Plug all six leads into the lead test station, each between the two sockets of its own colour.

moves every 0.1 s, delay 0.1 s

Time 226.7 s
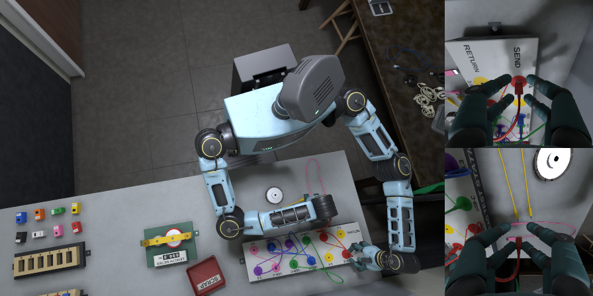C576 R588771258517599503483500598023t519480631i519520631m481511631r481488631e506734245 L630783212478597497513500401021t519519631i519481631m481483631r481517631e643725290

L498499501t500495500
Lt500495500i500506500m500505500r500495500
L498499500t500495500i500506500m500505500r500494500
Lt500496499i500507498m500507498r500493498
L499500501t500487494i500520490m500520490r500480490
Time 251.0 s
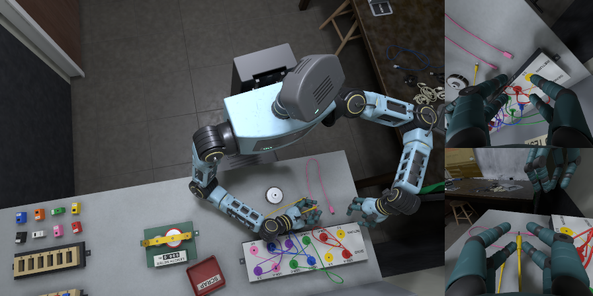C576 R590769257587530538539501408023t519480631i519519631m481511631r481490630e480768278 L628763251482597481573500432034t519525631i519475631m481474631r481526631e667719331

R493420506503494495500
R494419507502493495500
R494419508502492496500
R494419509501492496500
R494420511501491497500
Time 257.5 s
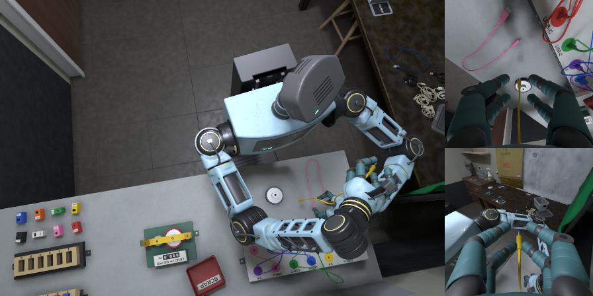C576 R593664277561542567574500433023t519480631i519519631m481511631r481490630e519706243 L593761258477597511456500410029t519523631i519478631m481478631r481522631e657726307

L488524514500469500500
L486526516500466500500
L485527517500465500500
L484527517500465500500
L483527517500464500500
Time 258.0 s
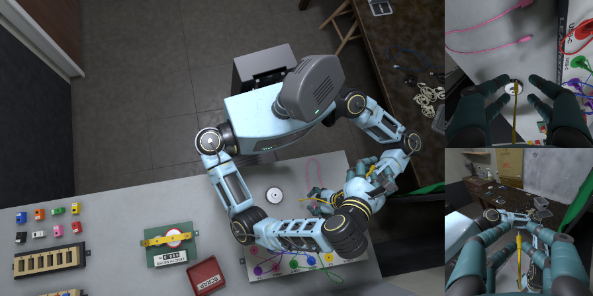C576 R593664277561542567574500433023t519480631i519519631m481511631r481490630e519706243 L588771264474597500499500400029t519523631i519478631m481478631r481523631e659730314

L483525515500466500500
L487518512500475500500
L492510507
hold
hold
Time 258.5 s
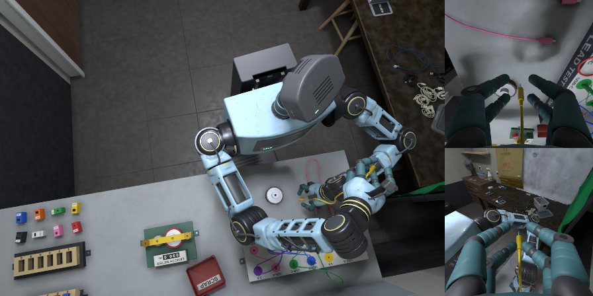C576 R593664277561542567574500433023t519480631i519519631m481511631r481490630e519706243 L584778268475597492530500405029t519523631i519478631m481478631r481523631e658734317

hold
hold
L497502497
L495505494500499500500
hold
L496503497
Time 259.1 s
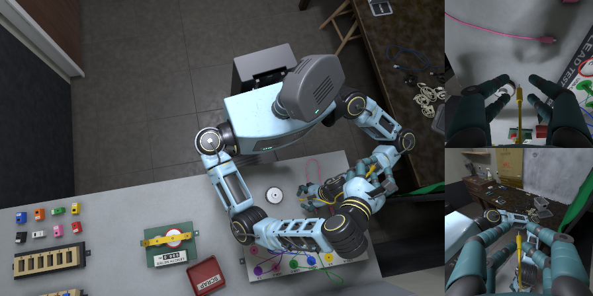C576 R593664277561542567574500433023t519480631i519519631m481511631r481490630e519706243 L583779266475597492531500405029t519523631i519478631m481478631r481523631e657735316

hold
hold
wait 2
L500498500t500495500i500504500m500505500r500495500
hold
L501498500t500495500i500504500m500505500r500495500
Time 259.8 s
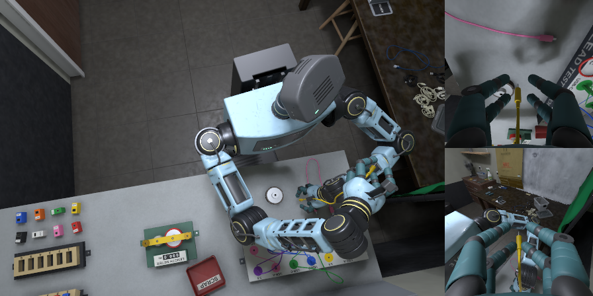C576 R593664277561542567574500433023t519480631i519519631m481511631r481490630e519706243 L583780266475597492531500405023t519519631i519480631m481481631r481520631e657735316

Lt500499500i500501500m500501500r500499500
Lt500493498i500510497m500510497r500490497
Lt500499500i500503500m500502500r500498500
Lt500494498i500509497m500510497r500491497
Lt500502501i500498501m500497501r500503501
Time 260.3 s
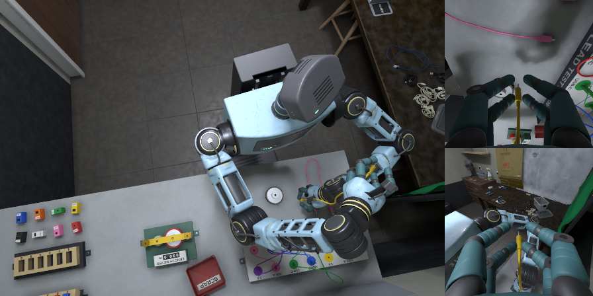C576 R593664277561542567574500433023t519480631i519519631m481511631r481490630e519706243 L583779266475597492531500405012t519514630i519486630m481487630r481513630e657735316

Lt500497501i500502501m500503501r500498501
Lr500499502
Lt500496500i500502501m500503501
Lt500495500i500504501m500504500r500496500
Lt500495500i500504500m500505500r500495500
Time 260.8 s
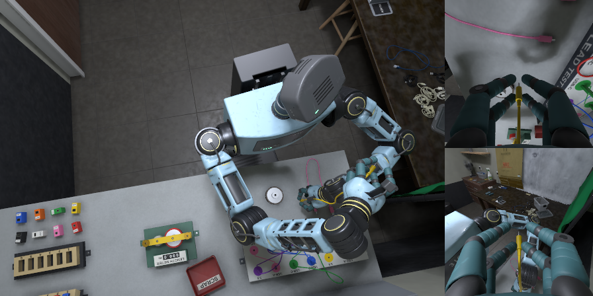C576 R593664277561542567574500433023t519480631i519519631m481511631r481490630e519706243 L583779266475597492531500405006t519510631i519489631m481490631r481511631e657735316

Lt500495500i500505500m500505500r500495500
Lt500496500i500505500m500504500r500495500
Lt500499500i500501500m500501500r500499500
Lt500491495i500514493m500514493r500486493
Lt500486492i500521488m500521488r500479488
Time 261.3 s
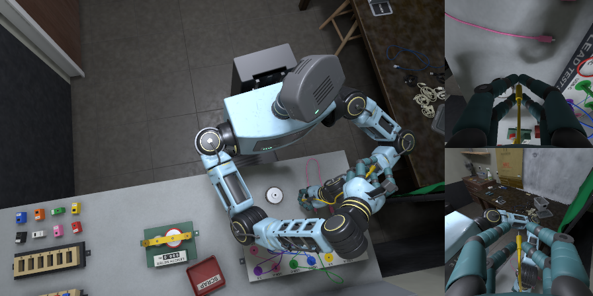C576 R593664277561542567574500433023t519480631i519519631m481511631r481490630e519706243 L583779266475597492531500405000t519506631i519493631m481494631r481506631e657735316

Lt500484491i500524486m500524485r500475485
Lt500491496i500514493m500514492r500485492
Lt500498499i500504498m500504498r500496498
Lt500510501i500489500
Lt500516501i500488500
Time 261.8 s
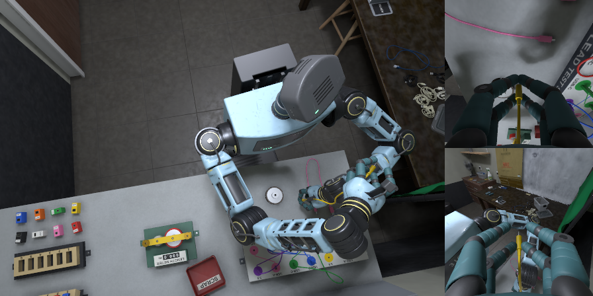C576 R593664277561542567574500433023t519480631i519519631m481511631r481490630e519706243 L583779266475597492531500405000t519506630i519492631m481494631r481506631e657735316

Lt500514501i500488501
hold
Lt500502500m500506498r500494498
hold
hold
hold
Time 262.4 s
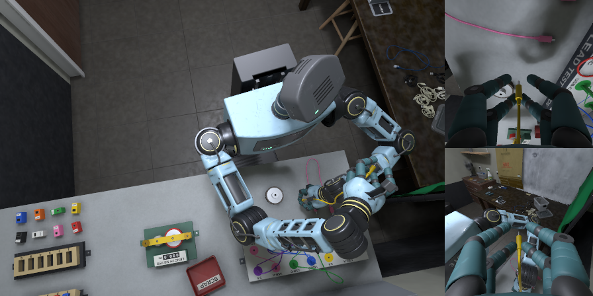C576 R593664277561542567574500433023t519480631i519519631m481511631r481490630e519706243 L583779266475597492531500405023t519520631i519480631m481494631r481507631e657735316

hold
hold
Lt500503500i500497500m500483500r500516500
hold
hold
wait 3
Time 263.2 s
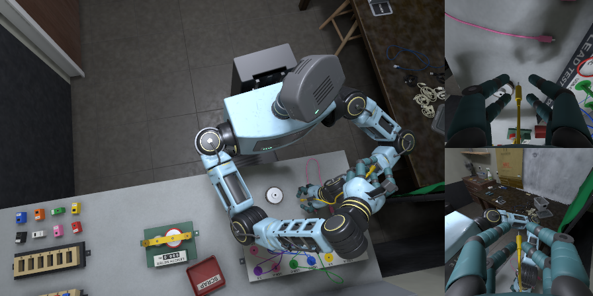C576 R593664277561542567574500433023t519480631i519519631m481511631r481490630e519706243 L583779266475597492531500405029t519523631i519478631m481478631r481522631e657735316

hold
hold
hold
hold
L501495499500505500500
L505488496500513500500
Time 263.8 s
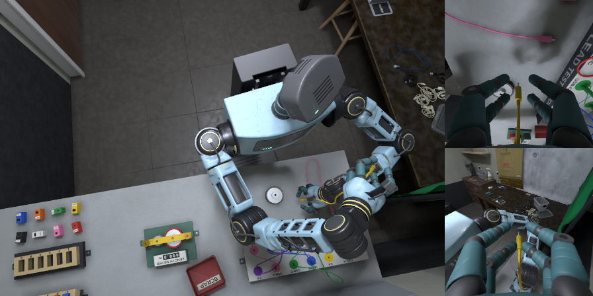C576 R593664277561542567574500433023t519480631i519519631m481511631r481490630e519706243 L583779266475597492530500405029t519523631i519477631m481477631r481522631e657735316

L509482493500521500500
L511478491499526500500
L512477490500528500500
L512476490500529500500
L511475490500529500500
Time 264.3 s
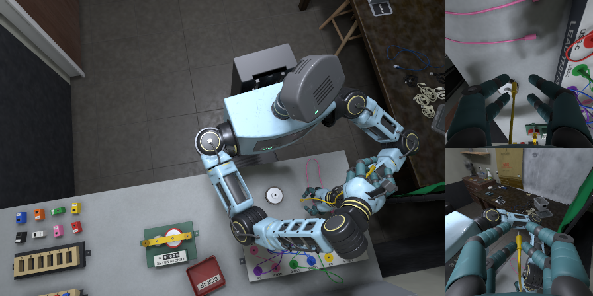C576 R593664277561542567574500433023t519480631i519519631m481511631r481490630e519706243 L588771262474597501498500400029t519523631i519477631m481477631r481522631e658731313

L511475491500529500500
L510476491500529500500
L510476491500529500500
L508480492499524500500
L504486495
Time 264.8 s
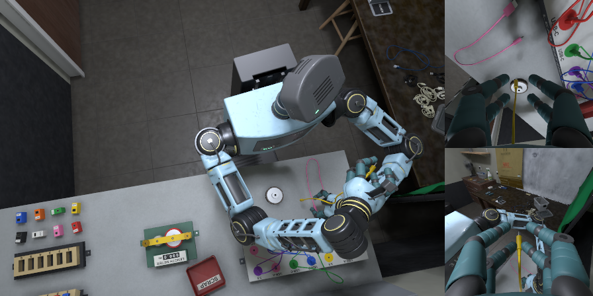C576 R593664277561542567574500433023t519480631i519519631m481511631r481490630e519706243 L592762259476597510460500408029t519523631i519477631m481477631r481522631e657726307

hold
hold
L499499501500501500500
hold
hold
hold
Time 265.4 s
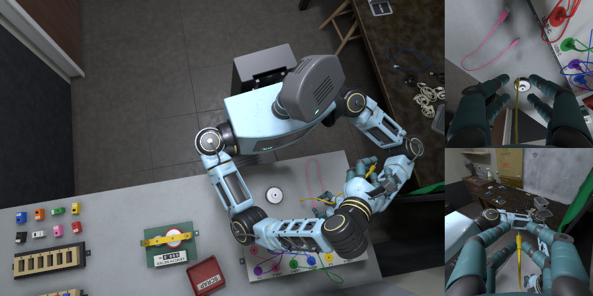C576 R593664277561542567574500433023t519480631i519519631m481511631r481490630e519706243 L593761258477597511454499411029t519523631i519477631m481477631r481522631e656726306

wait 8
L497508506500489499500
L494517511500478499500
L491524515500469500500
L490526517500466500500
L489526517500465500500
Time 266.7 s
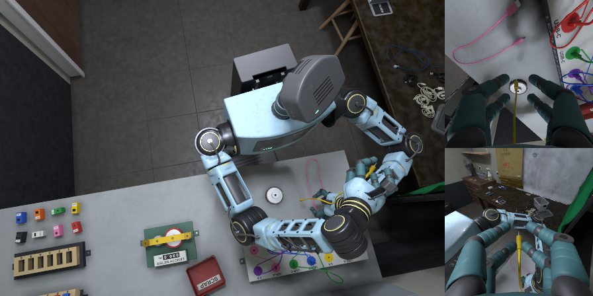C576 R593664277561542567574500433023t519480631i519519631m481511631r481490630e519706243 L591767261475597505480500402029t519523631i519477631m481477631r481523631e658728311

L488527517500464500500
L488527518500464500500
L487526517500466500500
L490518513500475500500
hold
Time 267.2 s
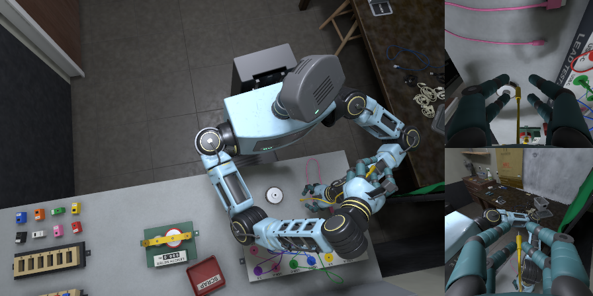C576 R593664277561542567574500433023t519480631i519519631m481511631r481490630e519706243 L587777267476597493526500403029t519523631i519477631m481477631r481523631e660733319

hold
hold
hold
hold
L496503497
L493506494
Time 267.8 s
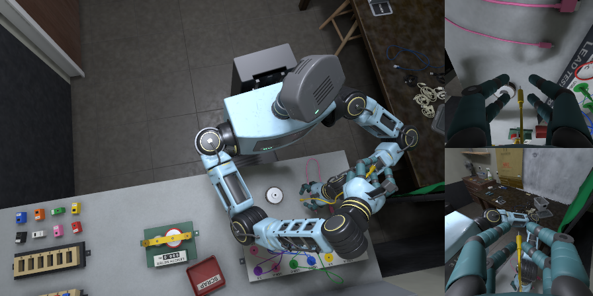C576 R593664277561542567574500433023t519480631i519519631m481511631r481490630e519706243 L586778268476597492530500405029t519523631i519477631m481477631r481523631e659733319

L493506494
hold
L497501499
hold
hold
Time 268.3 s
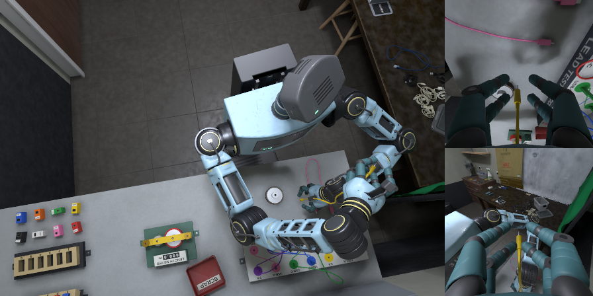C576 R593664277561542567574500433023t519480631i519519631m481511631r481490630e519706243 L585780266476597492530500405029t519523631i519477631m481477631r481523631e658735317

hold
hold
L500499500t500495500i500506500m500506500r500494500
L500498501
Lt500495500
